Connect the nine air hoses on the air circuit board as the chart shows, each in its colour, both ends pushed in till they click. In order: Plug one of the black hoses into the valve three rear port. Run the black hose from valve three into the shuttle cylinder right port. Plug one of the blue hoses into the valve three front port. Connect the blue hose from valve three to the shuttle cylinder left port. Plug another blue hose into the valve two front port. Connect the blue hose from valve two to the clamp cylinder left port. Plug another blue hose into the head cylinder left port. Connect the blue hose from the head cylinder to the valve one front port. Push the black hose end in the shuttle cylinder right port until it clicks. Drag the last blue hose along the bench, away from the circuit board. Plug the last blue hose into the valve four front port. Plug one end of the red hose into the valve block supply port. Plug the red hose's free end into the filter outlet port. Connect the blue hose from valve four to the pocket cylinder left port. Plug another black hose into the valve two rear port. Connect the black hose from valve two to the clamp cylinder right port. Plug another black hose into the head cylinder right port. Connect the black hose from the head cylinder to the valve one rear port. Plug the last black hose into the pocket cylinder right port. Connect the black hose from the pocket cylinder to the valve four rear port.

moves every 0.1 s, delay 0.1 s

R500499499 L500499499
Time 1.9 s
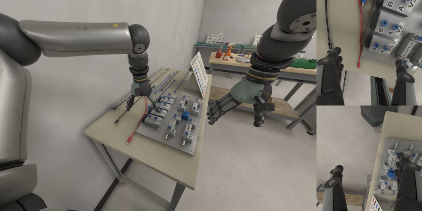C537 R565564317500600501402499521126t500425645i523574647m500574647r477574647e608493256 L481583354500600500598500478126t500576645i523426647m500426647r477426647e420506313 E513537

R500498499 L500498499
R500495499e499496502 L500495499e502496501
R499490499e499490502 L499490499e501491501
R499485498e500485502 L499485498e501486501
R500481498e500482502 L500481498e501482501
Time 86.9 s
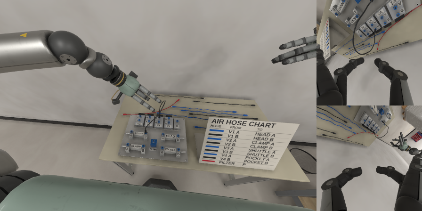C549 R609547350426562527438455436030t500475629i523601631m500523631r477603629e632514254 L483590342550583527437513576024t500522645i523398629m500480646r477398629e377523290 E506549

B544481501
B538484501
B530487500
B520491500
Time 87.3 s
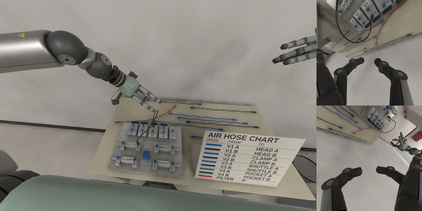C549 R608547349426561527439455435030t500475629i523601631m500523631r477603629e632514254 L483590342550583527437513576024t500522645i523398629m500480646r477398629e377523290 E506549

B509496500
hold
hold
hold
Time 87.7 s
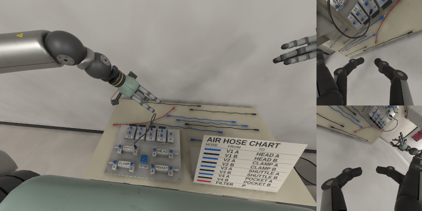C549 R608546348426561527439455435030t500475629i523601631m500523631r477603629e634514256 L483590341550582527437513577024t500522645i523398629m500480646r477398629e377523292 E506549

hold
hold
hold
hold
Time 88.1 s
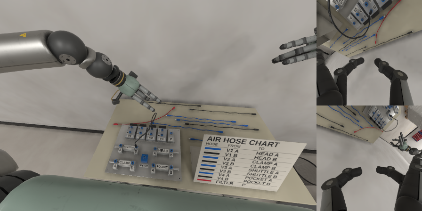C549 R609547350426562527438455435030t500475629i523601631m500523631r477603629e633514257 L483590343550583527437513576024t500522645i523398629m500480646r477398629e378523293 E506549

hold
hold
R494503499497502499500t500501500i500502498m500499500 L498497500498497498500t500501500m500499500
R490509502493505498500t500504500m500496500 L498494503495494497500t500503500m500497500
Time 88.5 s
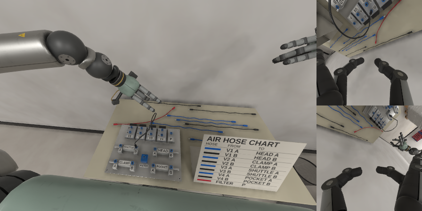C549 R609547349426562527438455436030t500475629i523601631m500523631r477603629e634514257 L483590342550582527437513576024t500522645i523398629m500480646r477398629e378523293 E506549

R483517504488509495500t500504499i500501499m500495498r500498502 L497490506491489494500
R476523505484513493500t500501500i500502498m500499500r500500501 L495486508488484491500
R471528506481516493500m500499500 L494483509485481489500
R468530506480518492500t500504498i500501499m500493497r500497502 L494481509483479489500
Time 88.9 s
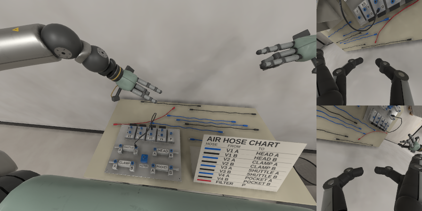C549 R601556351435572525426449456024t500478629i523600632m500519630r477603629e634517258 L482585345553581525426531559029t500524645i523398629m500477646r477398629e377524291 E506549

R467533507480520491500t500500501i500503497m500499500r500499500 L494481509482479489500
R466534507481521491500t500501500i500503497m500499500r500501499 L494482510482479488500
R466535507483522491500t500500501m500503502r500502498 L494482510482480488500e497502497
R465535507484522491500i500504496 L495481510481481489500e498499498
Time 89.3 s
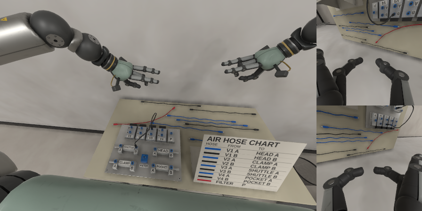C549 R587571355452586518412452496021t500479629i523600632m500517629r477598633e632519266 L480577350560577521420556522030t500525645i523398629m500477646r477398629e375526290 E506549

R465536507485523492500r500504496 L495481509480481489500
R464538508487524491500r500503498e476499534 L495482509480481488500
R463539508488525491500 L495482509480481488500
R463539508489525491500r500504496 L494482509480482489500
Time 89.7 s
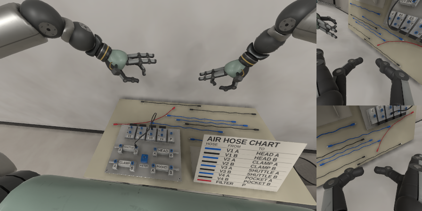C549 R572588358470595512413468536022t500479629i523600632m500518630r477599633e624518278 L479569354567572517430569481030t500525645i523398629m500477646r477398629e374527289 E506549

R461541509491526492500r500503497 L495482508480483490500
R461542509493527492500 L496484508481485490500
R461543509494527493500 L497484508483486491500
R460545509496528494500r500501499e457519536 L497485507484487491500
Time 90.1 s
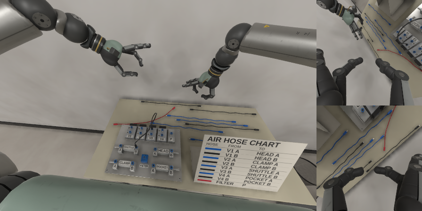C549 R555606363486599507431485571022t500479629i523600632m500518630r477602630e610522295 L477561359574566514450568446030t500525645i523398629m500477646r477398629e374529289 E506549

R459545509497528494500 L498489504487491493500
R460544509498528495500 L499493501492494496500
R460545509499528497500 L500497500
R461544509501528498500
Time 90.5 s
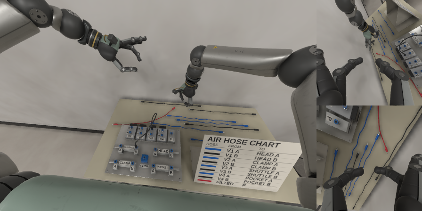C549 R538627367496600505466494594022t500479629i523600632m500518630r477602629e591532309 L476558361578562513464561429030t500525645i523398629m500477646r477398629e374530289 E506549

R464544509501526498500 L502499498500500500500
R467544508501524499500
R476542505502518500500e466529505
R486537502502511501500 L501499499
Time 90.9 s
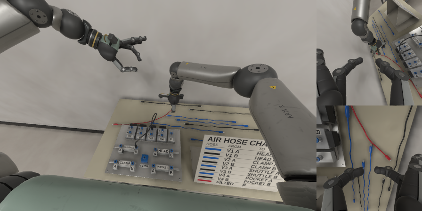C549 R522646371500600506503494600022t500479629i523600632m500518630r477603629e572548316 L476558360578562513464561429030t500525645i523398629m500477646r477398629e374530289 E506549

R495526501
R500516500501501500500
R501507499
hold
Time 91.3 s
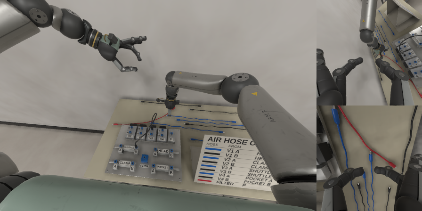C549 R519657371501600507509493599022t500479629i523600632m500518630r477603629e565555316 L476557361578562513464561429030t500525645i523398629m500477646r477398629e374530289 E506549

L500499498
hold
hold
hold
R503499498 L502499498
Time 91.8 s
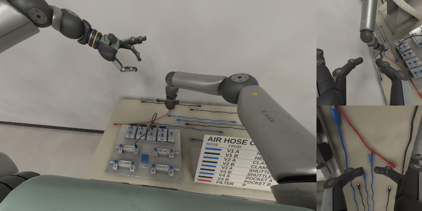C549 R519657372501600507509493599022t500479629i523600632m500518630r477603629e565556316 L476557361578562513464561429030t500525645i523398629m500477646r477398629e374530289 E506549

R504499498 L504499498
R503499499
R502499499
hold
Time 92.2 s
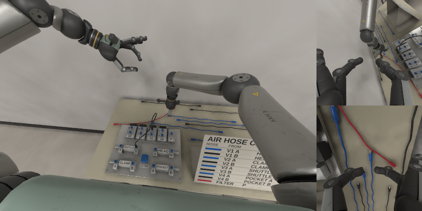C549 R520657372501600507509493599022t500479629i523600632m500518630r477603629e566556316 L477558360578562513464561429030t500525645i523398629m500477646r477398629e374530289 E506549

hold
R500502499500503500500
R500506500501507500500
R500511501502512500500
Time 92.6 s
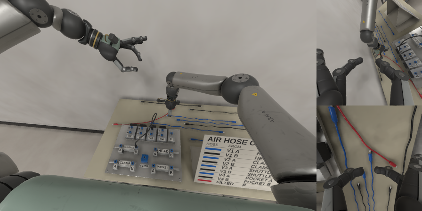C549 R520658372501600507512493599022t500479629i523600632m500518630r477603629e566556316 L477557360578562513464561429030t500525645i523398629m500477646r477398629e374530289 E506549

R500515502502515500500
R499516503502517499500
R499516502503517499500
R499515502503513499500
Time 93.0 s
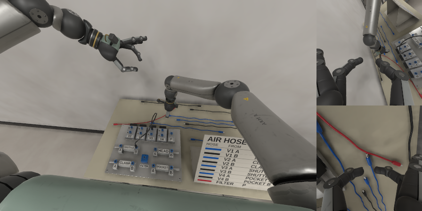C549 R520664373504599509535490593022t500479629i523600632m500518630r477603629e562562316 L477557360578562513464561429030t500525645i523398629m500477646r477398629e374530289 E506549

R500515501502510500500
R500514500e490517497
R501513499e492518497
R501510498e492515498
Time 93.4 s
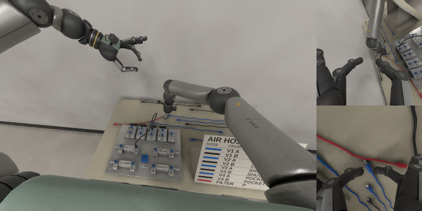C549 R519671374505599511546488588022t500479629i523600632m500518630r477603629e559568315 L477558360578562513464561429030t500525645i523398629m500477646r477398629e374530289 E506549

R501507498t500502500i500503497m500499500e494511498
R501503499t500505500m500495500e495507499
R501502498t500505500e496506499
Rt500504500m500495500
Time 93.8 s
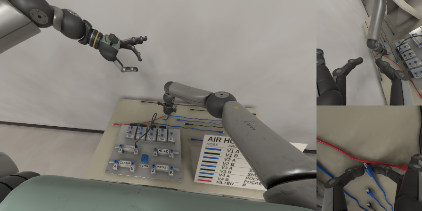C549 R520674374505599511545488588017t500481629i523599632m500516630r477603629e558573314 L477558360578562513464561429030t500525645i523398629m500477646r477398629e374530289 E506549

Rt500503500m500495500
Rt500503500m500495500
R501500499t500499500m500499500
Rt500504497i500502498m500491495r500497503
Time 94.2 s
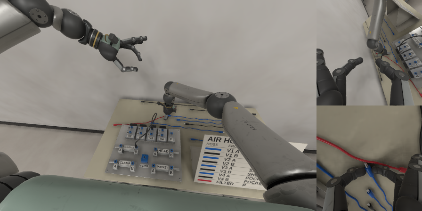C549 R519674374505599511545488588010t500484629i523599632m500512631r477603629e558573314 L477557361578562513464561429030t500525645i523398629m500477646r477398629e374530289 E506549

Rt500510493i500499501m500483488r500495504
Rt500514491i500496503m500478483r500494505
Ri500494504m500480486r500494505
R501499498500501500500t500514493i500494505m500479486r500494505
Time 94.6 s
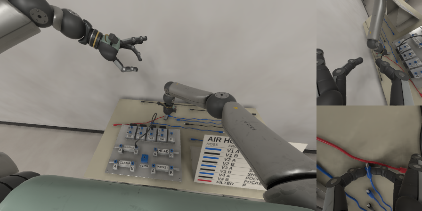C549 R519675374505599511545488588006t500486627i523596635m500510629r477600632e558573314 L477557361578562513464561429030t500525645i523398629m500477646r477398629e374530289 E506549

R501499498i500493504r500494505
R501498498i500493504m500478485r500494505
R500497498t500513492i500493504r500494505
R501493498i500493504r500494505
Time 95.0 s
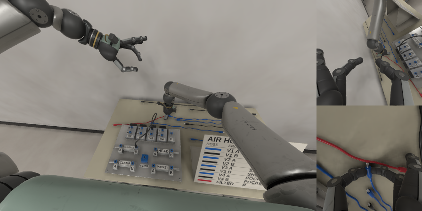C549 R520674374506599511546487588005t500487627i523587640m500510630r477597634e558573314 L477557360578562513464561429030t500525645i523398629m500477646r477398629e374530289 E506549

R501488497i500493504r500493505
R501479495
R501470493500499500500
R501464493501496499500i500497501r500496502
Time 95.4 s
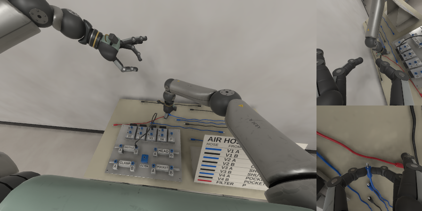C549 R519668373506599511546488588005t500487627i523581644m500510630r477590639e561570314 L477558360578562513464561429030t500525645i523398629m500477646r477398629e374530289 E506549

R500462494501492497500
R500462495502486494500r500496502
R499463497504480491500i500499500r500495503e498473503
R500466498505477489500e494466503
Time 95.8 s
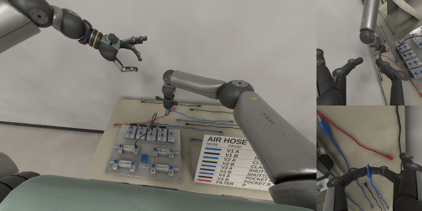C549 R519652372510598516530482594005t500487627i523578645m500510630r477586641e566562316 L477557360578562513464561429030t500525645i523398629m500477646r477398629e374530289 E506549

R500466498505475488500m500478484r500495502e493463501
R501467499504475488500e490461500
R501468499504475487500e488461498
R501469500504475486500r500497501e485461496
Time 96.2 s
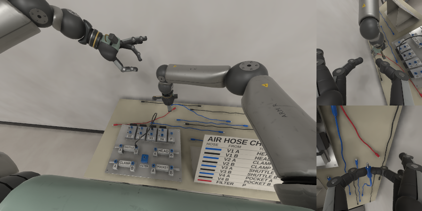C549 R519637372519594528490473596005t500487627i523577645m500510630r477580644e565546316 L477557360578562513464561429030t500525645i523398629m500477646r477398629e374530289 E506549

R500472499504475486500e486467495
R500474499504476486500e489473495
R501476499503477485500
R501478500503477484500
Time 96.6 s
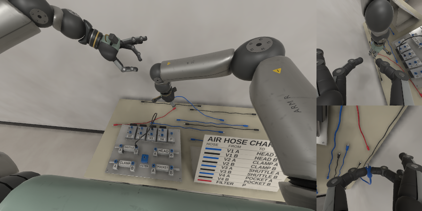C549 R519626372525587543451474583005t500487627i523577645m500510630r477578645e560531314 L477558361578562513464561429030t500525645i523398629m500477646r477398629e374530289 E506549

R501480499503477484500
R500480499504477483500
R501481499504477482500
R501481499503478482500e489483493
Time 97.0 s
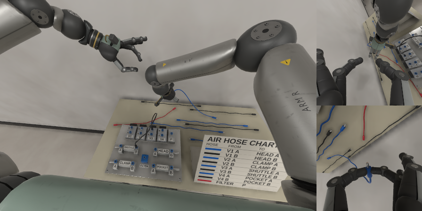C549 R518617373528577557420486559005t500487627i523577645m500510630r477578645e557523312 L477558361578562513464561429030t500525645i523398629m500477646r477398629e374530289 E506549

R501481499503479482500e489483492
R500481500504479481500e489485492
R501481500504480481500e490486493
R500481499503480481500e491485492 L503499500499500500500
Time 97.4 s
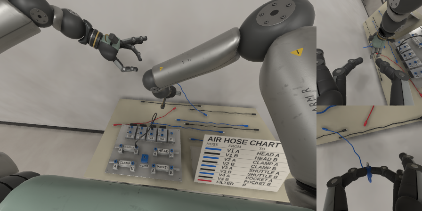C549 R518609374528566570405509529005t500487627i523577645m500510630r477578645e553515308 L477557361578562513464561429030t500525645i523398629m500477646r477398629e374530290 E506549

R501481499503481480500 L504501501497499500500
R501483499504481479500 L508505503493496501500
R502484500504481479500 L513509508488494502500
R502487500504482479500e497495497 L517513512483492502500e522493522
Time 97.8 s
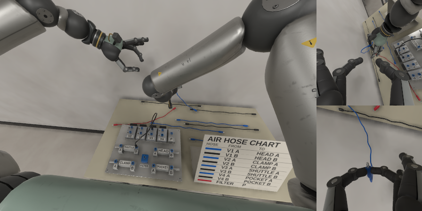C549 R518602374525555580406534506005t500487627i523577645m500510630r477578645e549508305 L478559362577563512466557425030t500525645i523398629m500477646r477398629e376530292 E506549

R502489500504483479500 L521516515480491502500
R501491500504483479500 L522517516478490503500
R501492500505484478500 L521517515477490503500
R501494499505484477500e495501500 L521517515476489502500
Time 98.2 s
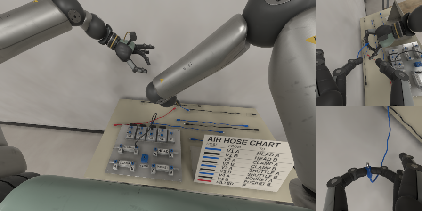C549 R518596375517541589426566484005t500487627i523577645m500510630r477578645e547505302 L487566369573568501476526406030t500525645i523398629m500477646r477398629e387527302 E506549

R501495499505484477500e503505504 L520517515476489502500
R501495499505485478500 L522518515477490503500
R502496499505487480500t500513493m500477483e505505504 L523518513478491503500
R501497499504489484500e510506505 L523519509482493502500
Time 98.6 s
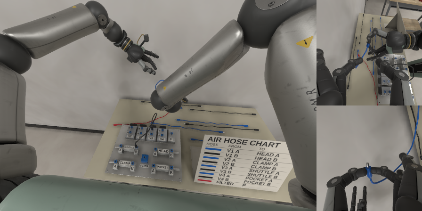C549 R518594375508530595457587476005t500487627i523577645m500510630r477578645e545506302 L496575376572568487491491401030t500525645i523398629m500477646r477398629e403528314 E506549

R501498499503493489500 L523520503488495501500
R501497498502496494500 L523519498494497501500
R499498497501498498500 L521518494
L518515493500500500500
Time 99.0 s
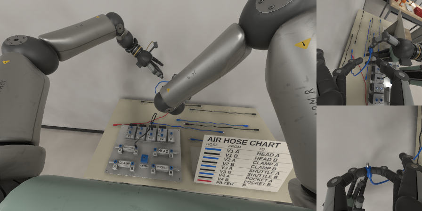C549 R518593375503525597473593476005t500487628i523577645m500510630r477578645e546507303 L505583377572567481498475403030t500525645i523398629m500477646r477398629e415532320 E506549

L513511495
L508506497
R502500499500500500500
hold
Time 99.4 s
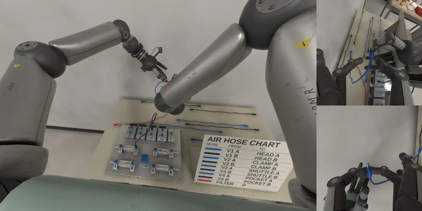C549 R517593375503525597473593476005t500487628i523577645m500510630r477578645e547507303 L510587376572567480497475403030t500525645i523398629m500477646r477398629e417536322 E506549

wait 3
R500499498
hold
L500500498
hold
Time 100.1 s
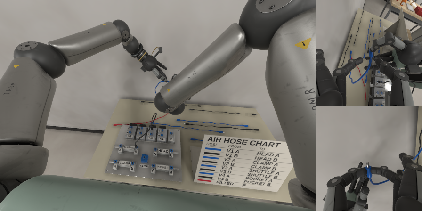C549 R517593375503525597473593476005t500487628i523577645m500510630r477578645e547507303 L510587376572567481497475403030t500525645i523398629m500477646r477398629e417536322 E506549

hold
hold
hold
B498499500
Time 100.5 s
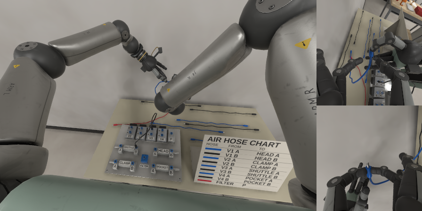C549 R517593375503525597473593476005t500487628i523577645m500510630r477578645e547507303 L509588376572567481497475403030t500525645i523398629m500477646r477398629e416536322 E506549

B489496500
R501499497 B477490500
B465485500
B454481500
